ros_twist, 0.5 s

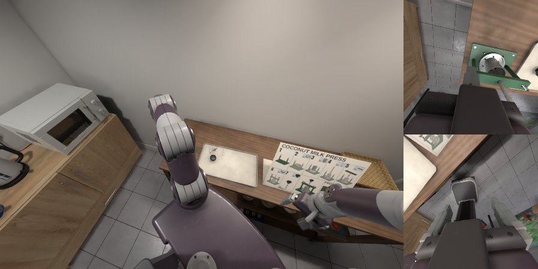R 321 -138 264, 0 0 -100, 0 -100 0, 94. L 211 615 149, 0 -1 -100, 52 -86 1, 0. Base. Head 47 52. Camera -7 58 872, 42 45 -79, 73 -68 0

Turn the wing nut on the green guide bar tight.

right_twist: {linear: {x: 0.000, y: -0.001, z: 0.000}, angular: {x: 0.00, y: 0.00, z: 0.00}}
right_gripper: {position: 0.094}
left_twist: {linear: {x: 0.001, y: 0.000, z: 0.016}, angular: {x: 0.00, y: 0.00, z: 0.00}}
left_gripper: {position: 0.000}
cmd_vel: {linear: {x: 0.000, y: 0.000}, angular: {z: 0.000}}
head: {pan: 0.00, tilt: 0.00}
